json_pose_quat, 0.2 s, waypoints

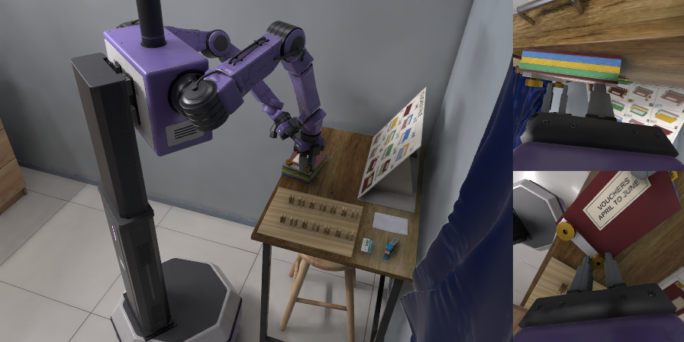R 498 -152 63, 0 0 -100, 100 -8 0, 25. L 578 -41 56, 17 -86 -49, 98 18 1, 0. Base. Camera -339 -1093 992, 44 66 -61, 84 -54 1
{"right": {"position": [0.498, -0.152, 0.063], "rotation": [0.001, -0.736, -0.677, -0.001], "gripper": 0.025}, "left": {"position": [0.578, -0.041, 0.056], "rotation": [0.393, 0.552, 0.662, -0.321], "gripper": 0.000}, "base": [0.000, 0.000, 0.000]}

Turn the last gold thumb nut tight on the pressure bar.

{"right": {"position": [0.499, -0.152, 0.063], "rotation": [0.001, -0.621, -0.784, -0.001], "gripper": 0.042}, "left": {"position": [0.578, -0.041, 0.050], "rotation": [0.387, 0.553, 0.665, -0.319]}}
